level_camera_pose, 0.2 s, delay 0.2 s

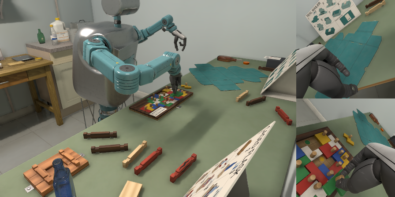R 135 449 1031, 0 100 -1, 48 0 88, 0, tips 15 36 125, 16 59 126, 7 44 68. L 225 336 1519, 0 100 0, -95 0 32, 12, tips 15 -27 125, 15 -66 126, 6 -44 74. Base. Camera 1310, -1 43 90, 100 3 0
R534612508500600499548500588000t500500500i500500500m500500500 L556584630500600500405500532012t500500500i500500500m500500500 B500500500

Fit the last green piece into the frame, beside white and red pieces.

R520613528500600500538500593000t502506498i501494498 L556584630500600500405500532013
